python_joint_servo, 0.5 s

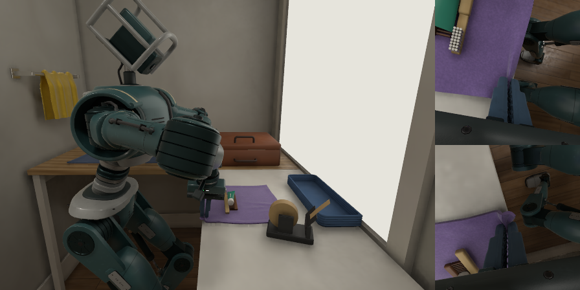R joints 93 48 -116 136 -101 60 -2, 274 -119 22, -8 21 -97, -100 0 8, 4. L joints 68 59 -93 137 -105 59 -12, 273 107 21, -5 -43 -90, -100 -1 6, 3. Torso joints 342. Base. Camera 315 -799 415, 0 97 -24, 100 0 0
right.servo_j([1.627, 0.835, -2.022, 2.371, -1.756, 1.053, -0.030])
right.gripper.move(0.004)
left.servo_j([1.184, 1.038, -1.625, 2.395, -1.837, 1.030, -0.208])
left.gripper.move(0.003)
torso.move(0.342)
base.move(0.000, 0.000, 0.000)

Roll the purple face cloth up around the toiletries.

right.servo_j([1.670, 0.848, -1.954, 2.341, -1.511, 1.113, -0.130])
right.gripper.move(0.000)
left.servo_j([1.239, 1.031, -1.565, 2.372, -1.607, 1.108, -0.240])
left.gripper.move(0.000)
